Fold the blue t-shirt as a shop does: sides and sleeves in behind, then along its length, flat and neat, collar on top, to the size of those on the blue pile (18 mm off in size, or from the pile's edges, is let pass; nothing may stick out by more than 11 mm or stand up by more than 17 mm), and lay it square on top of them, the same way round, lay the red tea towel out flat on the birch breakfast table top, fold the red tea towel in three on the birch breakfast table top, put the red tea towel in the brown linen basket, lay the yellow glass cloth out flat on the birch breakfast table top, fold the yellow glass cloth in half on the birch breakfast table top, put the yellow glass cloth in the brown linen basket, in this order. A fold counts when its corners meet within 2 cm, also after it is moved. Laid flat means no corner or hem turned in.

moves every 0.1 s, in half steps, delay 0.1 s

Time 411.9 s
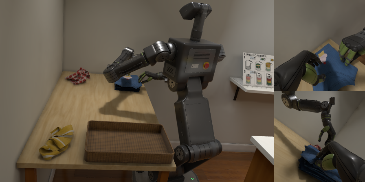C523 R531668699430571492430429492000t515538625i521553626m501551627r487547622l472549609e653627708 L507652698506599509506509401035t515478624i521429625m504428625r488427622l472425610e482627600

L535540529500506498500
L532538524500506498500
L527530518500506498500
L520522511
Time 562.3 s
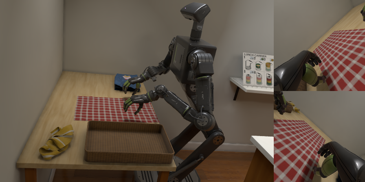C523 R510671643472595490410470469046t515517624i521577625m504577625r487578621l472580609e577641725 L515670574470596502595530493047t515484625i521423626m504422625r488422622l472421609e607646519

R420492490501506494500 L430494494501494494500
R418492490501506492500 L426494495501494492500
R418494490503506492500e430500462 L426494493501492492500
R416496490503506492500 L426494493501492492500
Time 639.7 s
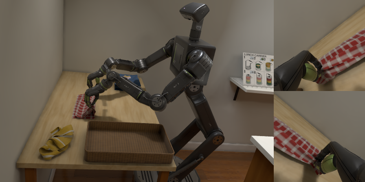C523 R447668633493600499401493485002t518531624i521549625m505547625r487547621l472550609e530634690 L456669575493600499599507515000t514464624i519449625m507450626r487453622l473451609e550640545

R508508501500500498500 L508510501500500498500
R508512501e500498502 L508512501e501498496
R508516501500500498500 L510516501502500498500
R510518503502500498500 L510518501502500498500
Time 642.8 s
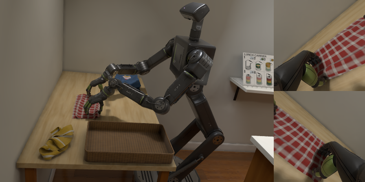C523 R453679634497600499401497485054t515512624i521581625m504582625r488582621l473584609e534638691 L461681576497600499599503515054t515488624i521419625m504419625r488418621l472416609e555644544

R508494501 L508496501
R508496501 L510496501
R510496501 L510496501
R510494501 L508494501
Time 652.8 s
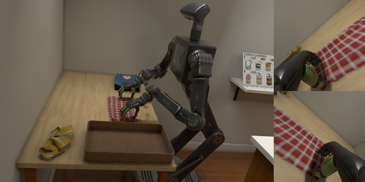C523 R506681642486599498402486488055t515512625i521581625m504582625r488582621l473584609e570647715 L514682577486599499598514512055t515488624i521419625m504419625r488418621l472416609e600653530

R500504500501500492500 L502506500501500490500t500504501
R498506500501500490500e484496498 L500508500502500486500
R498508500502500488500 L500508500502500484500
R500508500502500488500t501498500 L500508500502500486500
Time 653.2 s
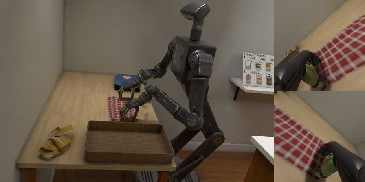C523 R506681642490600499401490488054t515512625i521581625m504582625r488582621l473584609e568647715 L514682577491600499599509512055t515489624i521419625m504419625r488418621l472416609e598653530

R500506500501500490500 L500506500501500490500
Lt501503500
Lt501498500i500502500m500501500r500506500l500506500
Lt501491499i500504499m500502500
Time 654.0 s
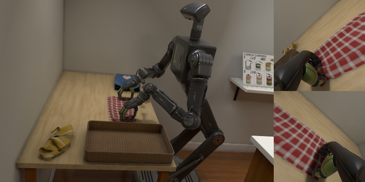C523 R506682642498600500401498488055t515512624i521581625m504582625r488582621l473584609e565647714 L514683578499600500599501512041t516478623i521425625m504421625r488424621l472422609e595654531

Lt500503501r500505500l500505500 B481495500
Rm500499501 L508502501r500504500 B467492500
Lt500503501l500502500 B455489500
Rm500498501 Lt500503501l500502500 B445487500
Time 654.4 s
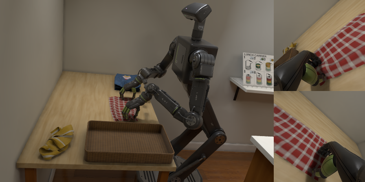C523 R512682644498600500401498488055t515513624i521581625m504583625r488582621l473584609e572647717 L519683580499600500599501512037t515477623i521427625m504424624r488430621l472428609e602654534

Lm500502501r500501500 B441486500
Rm500497500 B442486500
Lr500501500 B447487500
Li500501501m500502500r500501500l501501500 B454489500
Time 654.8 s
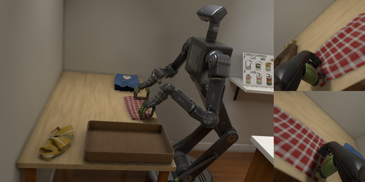C523 R537682654497600499401497488055t515512624i521581625m504582626r488582621l473584609e596647726 L545683589499600500599501512038t515479624i521427625m504425625r488431621l472429609e625654543

B465491500
Rt500501500 Lr500501500 B479495500
Li500501500m501502500r500501500l500501500
Lt500499500r500502500l500502500
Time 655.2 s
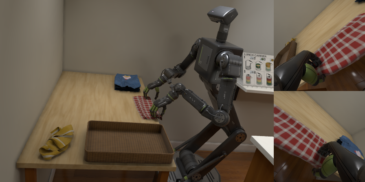C523 R553682660497600499401497488055t515511624i521581625m504581625r488582621l473584609e611647731 L561683595499600500599501512038t515480624i521428626m504426625r488432621l473430609e640654549

Lt500506500i500491500m500493500r500489500l500487500
Rm501502501 Lt500508500i500485500m500487501l500488500
Rm501504501 Li500483500m500486501r500489500l500489500
Ri500501500 Li500487500m500489501r500493500l500495499
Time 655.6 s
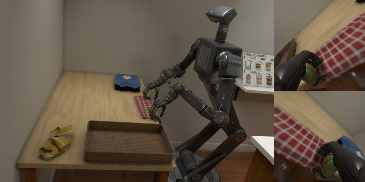C523 R551682659498600500401498488052t515512624i521580625m504577625r488582621l473584609e611647731 L559683595499600500599501512045t515484624i521425625m504423625r488425622l473422610e640654548

Ri500501500m500504501 Li500492500
Rm500504501 Ll500498500
Li500503500
Rm500504501 Li500505500m500497501
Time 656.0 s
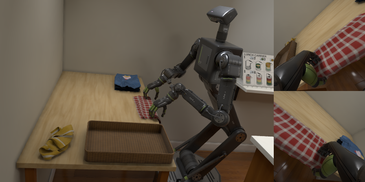C523 R552682659498600500401498488054t515512624i521582625m504580625r488582621l473584609e611647731 L560683595499600500599501512059t515488624i521412625m504416625r488419622l473417609e640654548

R500500500500500500500 L500500500500500500500i500506500
Rm500505501 Li500505500m500498501
Rm500504501 Li500503500m500499501
Lm500500501
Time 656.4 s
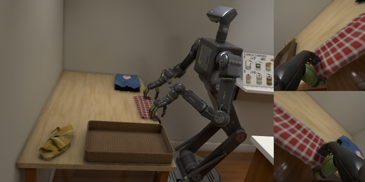C523 R552682659497600500401497488055t515512624i521582625m504581625r488582621l473584609e611647731 L560683595499600500599501512057t515488624i521418625m504416625r488418622l473416609e641654548

hold
Lm500500501
Lm500501501
hold
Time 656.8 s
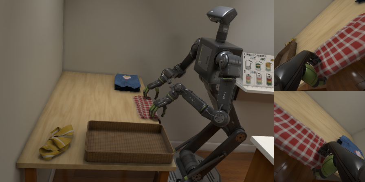C523 R552682659497600500401497488055t515512624i521582625m504582625r488582621l473584609e611647731 L559683595499600500599502512055t515488624i521419625m504417626r488418622l473416609e640654548

R498500500 L500500500m500501500
R496500501 L498502498m500502500
R494500499 L496502499
R492500499m499502501 L494500499
R490500499 L492500499
R490500497 L490500497
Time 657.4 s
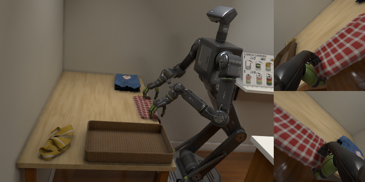C523 R551682659497600500401497488055t515512624i521582625m504582625r488582621l473584609e610647731 L559683595499600500599501512054t515488624i521419625m504419625r488418622l473416609e640654549

R488500498m500502501 L490500497
R488500500 L490500497m499498501
R490500499 L490500499m499497501
R492500499 L492500499
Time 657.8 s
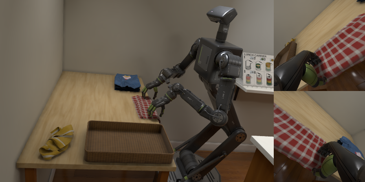C523 R549682659497600500401497488055t515512624i521582625m504581626r488582621l473584609e609647730 L556683594499600500599501512053t515488624i521419625m504420625r488418622l473416609e638654549

R494500499 L494500499
R496500499 L496500499m500496500
hold
R498500500
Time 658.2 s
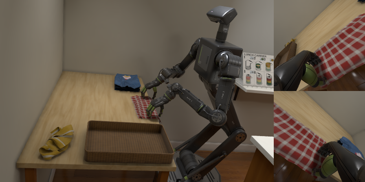C523 R548682659497600500401497488055t515512624i521582625m504581626r488582621l473584609e608647730 L555683594499600500599501512054t515488624i521419625m503420626r488418622l473416609e637654549

Lm501497500
Rm501502500
hold
Lm500499501
hold
Rt500499500i500501500m500504501r500501500l500501500 Lt500502500i500498500m500498501r500498500l500498500
R500494498t500497500i500503500m500506501r500503500l500503500 L500494500t500503500i500497500m500496500r500497500l500497500
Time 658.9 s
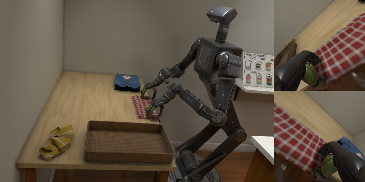C523 R547682659497600500401497488055t515512624i521582625m504581625r488582621l473584609e608647730 L555683594499600500599501512055t515488624i521419625m504417625r488418622l473416609e637654549

R500484498m500507500 L500484500i500497500
R506478499499500504500 L504478501501500504500r500498500
R514480500499500510500m500499499 L515480504499500510500m500501500
R520486499498500516500 L521488505497500519500
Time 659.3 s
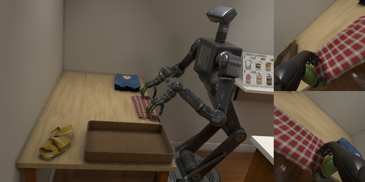C523 R548679659495600499401495488062t515510624i521585625m504588625r488585621l472587609e608647730 L555680594497600500599503512061t515490624i521416625m504414625r488415622l472413609e637654549

R522492499497500523500m500497500 L523494505495500523500
R522496497498500525500 L523496505498500525500
R520498497498500525500 L521498505498500527500
R518498497496500527500 L519500503496500527500
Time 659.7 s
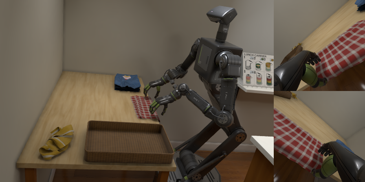C523 R552677658480598498403479488061t515509624i521585625m504585625r488585621l472587609e615647732 L559678595480598498597520512060t515491624i521416625m504415626r488415622l472413609e646654548

R518500499496500527500 L519500503496500527500
R518500501498500527500 L519500505498502527500
R518502501498500525500e532496513 L517502504498500527500
R516504502498500525500 L516504502496500527500
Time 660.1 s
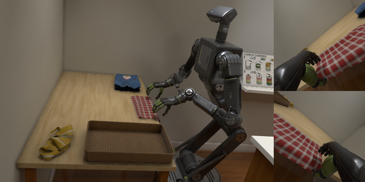C523 R555677658461592495409461489061t515509624i521585625m504585625r488585621l472587609e624648735 L562678596461592496591539511060t515491624i521416625m504415626r488415622l472413609e657652547

R514506502496500527500 L516506502496500527500e543490502
R516508502496500527500 L516508502496500527500e539490502
R516510502498500527500 L514508502498500527500
R512510500498500527500 L510510501498500527500
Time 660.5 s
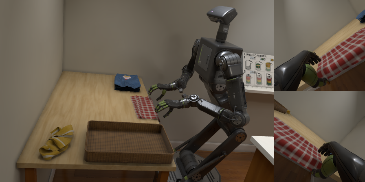C523 R557678659446584493417445491061t515509624i521585625m504585625r488585621l472587609e631647737 L565679596446584493583555510060t515491624i521416625m504415626r488415622l472413609e666650548

R508510501496498527500 L508510499496500527500
R506512501496498527500 L506512499496500527500
R504514499498500527500 L504512501496500527500
R502514500498500527500 L500512500496500527500
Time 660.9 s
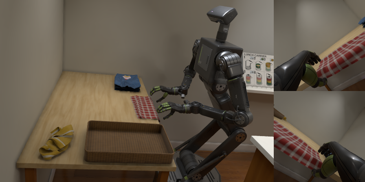C523 R559681659429570491431428492061t515509624i521585625m504585625r488585621l472587609e635647736 L567682596429570491569572508060t515491624i521416625m504415626r488415622l472413609e672650550

R502514500498500525500 L500514500498500525500
R500514500497500523500 L500514500497500523500
R498512500497500519500 L500512500499500518500
R500508500498500514500 L500508500498500514500
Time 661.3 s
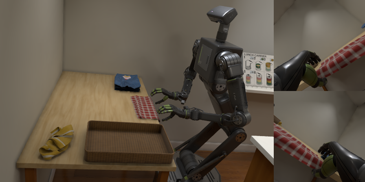C523 R559683659417555490445417493061t515509624i521585625m504585625r488585621l472587609e636649733 L567684597417556490555583507060t515491624i521416625m504415626r488415622l472413609e670651551

R500506500499500510500 L500506500499500510500
L500504500499500506500
hold
hold
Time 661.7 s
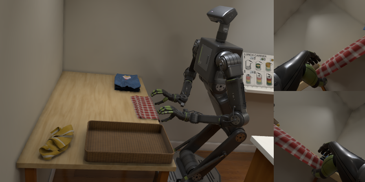C523 R559684659414550490450413494061t515509624i521585625m504585625r488585621l472587609e635650732 L567685597414550489549587506060t515491624i521416625m504415626r488415622l472413609e667652551

R500500500
hold
L498500498
R498502500 L496502499
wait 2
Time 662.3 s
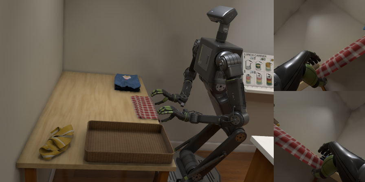C523 R559685659414550490450414494061t515509624i521585625m504585625r488585621l472587609e635650732 L566686597414550489549587506060t515491624i521416625m504415626r488415622l472413609e667652551

R498500500
R496502501 L498502498
R496504499 L496506499
R492508499 L492508499
R490510497 L490510499
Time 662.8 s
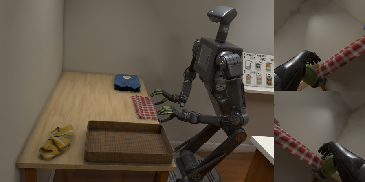C523 R559685659414550490450414494061t515509624i521585625m504585625r488585621l472587609e635650731 L566686596414550489549587506060t515491624i521416625m504415626r488415622l472413609e667652551

R483506496 L484508498
R477502497 L479502497
R475500498 L477500495
R477498497 L479500497
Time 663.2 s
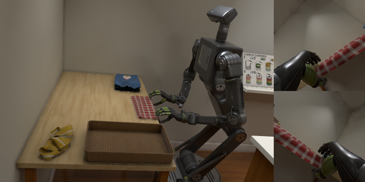C523 R556687658414550490450414494061t515509624i521585625m504585625r488585621l472587609e633651730 L563688596414550489549587506060t515491624i521416625m504415626r488415622l472413609e664653552

R479498497 L484498498
R484500498 L488498498
R490500499 L490500497
R494500499 L494500499
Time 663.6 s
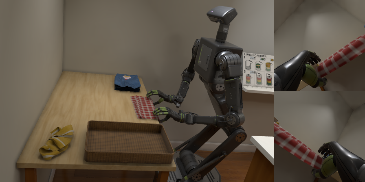C523 R551687658414550490450414494061t515509624i521585625m504585625r488585621l472587609e631652729 L559688596414550489549587506060t515491624i521416625m504415626r488415622l472413609e662654553

R496500499
L498498500
hold
hold
R500498500
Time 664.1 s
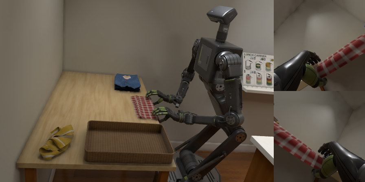C523 R550687658414550490450414494061t515509624i521585625m504585625r488585621l472587609e631652728 L558688596414550489549587506060t515491624i521416625m504415626r488415622l472413609e662654553

hold
R500498500
R500496500
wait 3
Rt500512500i500488500m500488500r500488500l500488500 Lt500488500i500512500m500512500r500512500l500511500
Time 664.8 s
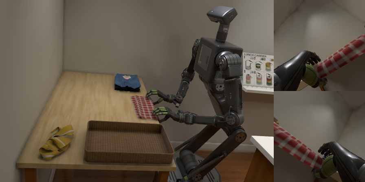C523 R550686658414550490450414494061t515509624i521585625m504585625r488585621l472587609e631652729 L558688596414550489549587506060t515491624i521416625m504415626r488415622l472413609e662654553

R500500500 L500500500
Rt500511500i500488500m500488500r500488500l500489500 Lt500489500i500512500m500512500r500512500l500510499
Rt500502500i500499500m500499500 Lt500502500l500503499
Rt500507499i500497500m500499500r500496500l500496500 L500498500t500497500i500501500m500501500r500506500l500506500
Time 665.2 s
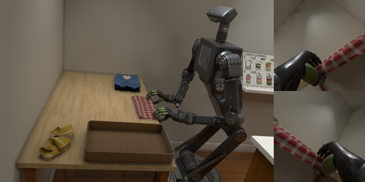C523 R550687658414550490450414494039t515519625i521572625m504573625r488573621l472575609e631652729 L558688596414550489550587506040t515482625i521428625m504428626r488427622l473425609e662654553

Rt500508499i500497500m500499500r500496500l500496500 Lt501486498i500506499m500503499r500505500l500506500
Lt502474494i500511497m500506498
Rt501507499i500497500m500497500r500497500l500497500 Lt503466490i499516496m500510497r500503500l500504500
Rt501507499i500497500m500497500r500497500l500497500 Lt502472492i499512497r500504500l500504500
